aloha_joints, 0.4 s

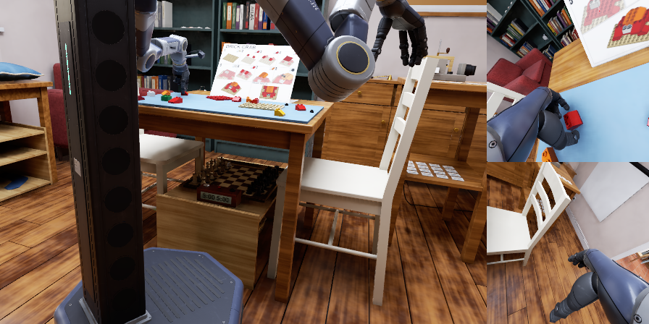R joints 60 47 -44 114 32 -106 21, 464 -343 930, 0 0 -100, 97 -26 0, 96, tips 15 -12 123, 21 106 124, 4 106 125, -13 107 122, -28 104 102. L joints 67 49 -37 56 17 -62 18, 480 661 751, -1 0 -100, -62 -79 0, 29, tips 15 -16 124, 15 -78 125, 6 -43 74, -10 -40 66, -21 -39 59. Torso joints 496. Base. Camera -354 -759 912, 63 72 -30, 76 -64 5
[1.166, 0.848, -0.653, 0.974, 0.291, -1.074, 0.307, 0.30, 0.015, -0.016, 0.124, 0.015, -0.078, 0.125, 0.006, -0.043, 0.074, -0.010, -0.040, 0.066, -0.021, -0.039, 0.059, 1.041, 0.824, -0.768, 1.986, 0.561, -1.844, 0.370, 1.00, 0.015, -0.012, 0.123, 0.021, 0.106, 0.124, 0.004, 0.106, 0.125, -0.013, 0.107, 0.122, -0.028, 0.104, 0.102, 0.496, 0.000, 0.000, 0.000]

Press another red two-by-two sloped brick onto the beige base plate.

[1.165, 0.848, -0.653, 0.973, 0.290, -1.072, 0.307, 0.23, 0.015, -0.021, 0.124, 0.014, -0.073, 0.125, 0.006, -0.043, 0.074, -0.010, -0.041, 0.066, -0.021, -0.039, 0.059, 1.041, 0.824, -0.768, 1.986, 0.561, -1.844, 0.370, 1.00, 0.015, -0.012, 0.123, 0.021, 0.106, 0.124, 0.004, 0.106, 0.125, -0.013, 0.107, 0.122, -0.028, 0.104, 0.102, 0.496, 0.000, 0.000, 0.000]
